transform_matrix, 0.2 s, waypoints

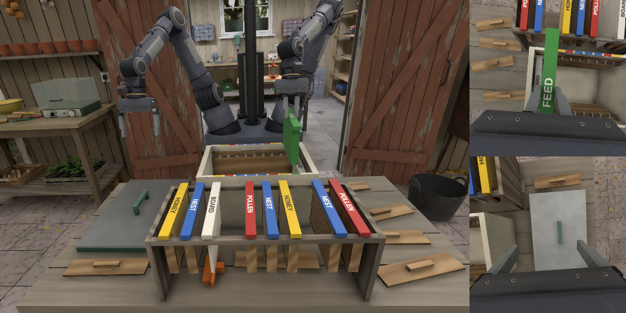R 406 -409 343, 26 0 -97, 0 -100 0, 110. L 373 130 377, 34 0 -94, 0 -100 0, 24. Base. Camera 1251 -23 639, -90 -6 -43, -4 100 -5
right matrix: 0.965 0.002 0.261 0.406 0.001 -1.000 0.004 -0.409 0.261 -0.004 -0.965 0.343; gripper: 0.110
left matrix: 0.940 0.004 0.342 0.373 0.003 -1.000 0.001 0.130 0.342 0.000 -0.940 0.377; gripper: 0.024
base: 0.000 0.000 0.000

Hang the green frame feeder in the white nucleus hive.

right matrix: 0.965 0.002 0.261 0.406 0.001 -1.000 0.005 -0.409 0.261 -0.005 -0.965 0.343
left matrix: 0.939 0.004 0.343 0.372 0.003 -1.000 0.002 0.129 0.343 0.000 -0.939 0.363; gripper: 0.000
